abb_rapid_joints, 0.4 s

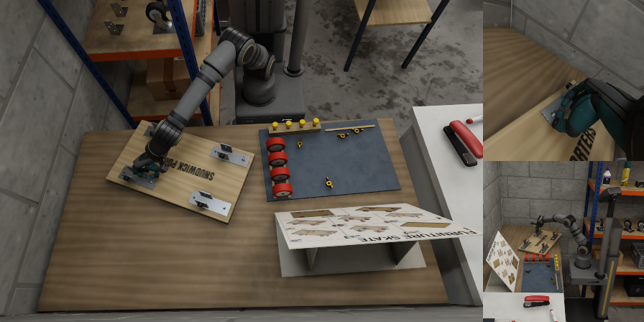R joints 24 29 -15 82 -26 41 80, 489 -374 71, 27 -2 -96, -8 -100 0, 4, tips 14 26 91, 15 49 92, 6 37 57. Torso joints 409. Base. Camera 842 -33 890, -44 -4 -90, 1 100 -5
MoveAbsJ [24.1,29.3,-15.1,81.5,-25.9,41.1,79.9], vmax, fine, tool0;
g_MoveTo 4.1;
Set_thumb [14.4,26.4,90.8];
Set_index [15.1,49.5,91.9];
Set_middle [5.8,36.8,56.6];
Set_torso [409.5];
Set_base [0.0,0.0,0.0];

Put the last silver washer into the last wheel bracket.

MoveAbsJ [24.5,33.2,-16.0,80.5,-25.9,38.4,82.0], vmax, fine, tool0;
g_MoveTo 0.0;
Set_thumb [14.6,29.9,89.5];
Set_index [15.3,46.3,90.4];
Set_middle [5.7,36.8,56.5];
Set_base [0.0,0.1,0.0];
